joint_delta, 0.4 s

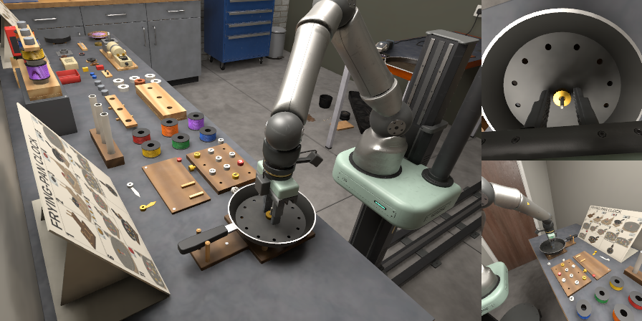R joints 36 36 56 110 -37 54 -132, 510 55 49, 0 0 -100, 18 98 0, 33. Torso joints 452. Camera 915 482 600, -48 -67 -57, -84 54 6

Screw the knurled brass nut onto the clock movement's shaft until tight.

R504503505500496502476467
